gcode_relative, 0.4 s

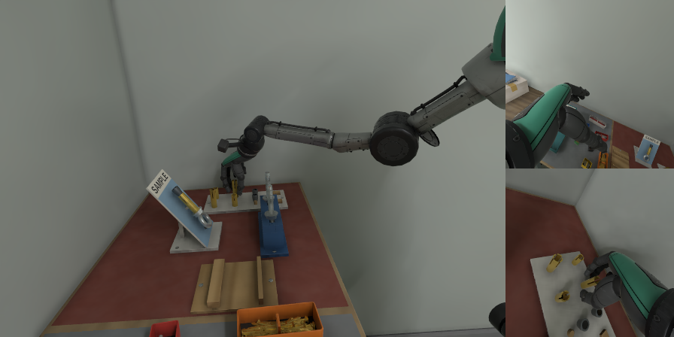R 551 -615 36, 0 0 -100, 60 -80 0, 28, tips 15 25 124, 24 68 125, 6 68 125, -10 40 66, -21 39 59. L 393 118 569, 49 -63 -60, -82 -56 -8, 96, tips 15 12 123, 21 -106 124, 4 -106 125, -13 -107 122, -28 -104 102. Base. Camera 532 255 398, -4 -94 -33, -100 7 -7

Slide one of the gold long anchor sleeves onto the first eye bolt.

T1 G91 G1 X0.1 Y0.0 Z-1.0 A0.0 B0.0 C0.0 S22.7
T1 M100 (thumb) -0.1 4.1 0.0
T1 M100 (index) 0.0 -5.2 0.0
T1 M100 (middle) 0.0 -3.9 0.0
